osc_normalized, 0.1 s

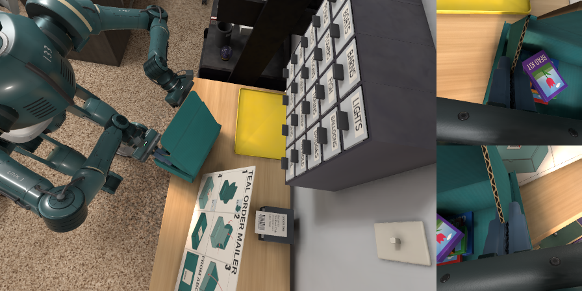R 485 -35 112, 87 -12 -48, -15 -99 -1, 2. L 508 181 148, 73 -7 -68, -6 -100 4, 2. Base. Camera 650 -228 917, -2 36 -93, 94 33 10

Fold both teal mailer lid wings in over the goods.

[0.000, 0.000, 0.000, 0.000, 0.000, 0.000, 1.00, 0.000, 0.000, 0.000, 0.000, 0.000, 0.000, 0.99, 0.000, 0.000, 0.000]
